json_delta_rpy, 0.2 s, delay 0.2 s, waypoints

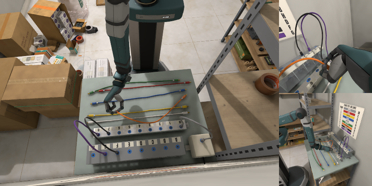R 644 -148 97, 80 33 -50, 41 -91 7, 0, tips 18 35 106, 19 51 108, 7 45 63. Base. Camera 884 -10 827, -44 -3 -90, -1 100 -3

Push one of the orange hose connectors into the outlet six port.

{"arm": {"position": {"x": 49.0, "y": 24.4, "z": -10.0}, "rotation": {"roll": 8.5, "pitch": -7.0, "yaw": -1.5}, "grip": 0.01, "thumb": {"thumb_x": 1.0, "thumb_y": 12.1, "thumb_z": -7.0}, "index": {"index_x": 2.7, "index_y": -13.2, "index_z": -9.4}, "middle": {"middle_x": 0.0, "middle_y": 0.0, "middle_z": -0.1}}}
